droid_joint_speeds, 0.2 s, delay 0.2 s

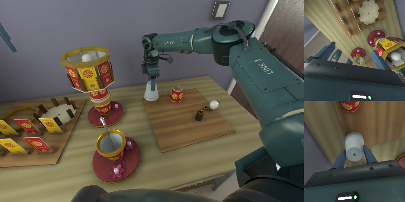R joints 103 26 -122 55 -65 77 -57, 610 -252 110, 0 0 -100, -98 18 0, 51. L joints 137 24 -128 64 -46 97 -122, 524 211 373, 0 0 -100, 50 -86 0, 110. Torso joints 348. Base. Head -24 41. Camera 107 -34 484, 69 -30 -66, -40 -92 0

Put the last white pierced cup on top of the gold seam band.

[0.45, 0.08, 0.10, 0.59, 0.05, 0.23, 0.47, 0.54, 0.00, 0.00, 0.00, -0.01, 0.00, 0.00, 0.00, 0.00, 0.000, 0.000, 0.000, 0.00, 0.00, 0.00]
